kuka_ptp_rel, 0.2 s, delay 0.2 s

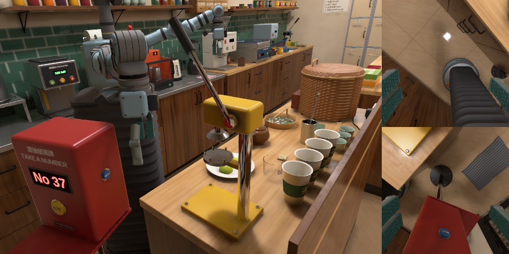R joints 89 69 21 0 -110 -68, 228 -707 309, -2 -2 -100, -1 -100 2, 120. L joints 102 0 12 0 -114 0, 551 212 384, 0 0 -100, 0 -100 0, 120. Torso joints 488. Camera 328 -1228 584, 3 92 -40, 100 -5 -6

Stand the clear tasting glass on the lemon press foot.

R: PTP_REL {A1 -16.30, A2 0.76, A3 9.63, A4 16.47, A5 0.50, A6 10.34}
R: GRIP(111.0)
L: PTP_REL {A1 0.42, A2 0.00, A3 -0.75, A4 0.00, A5 0.29, A6 0.00}
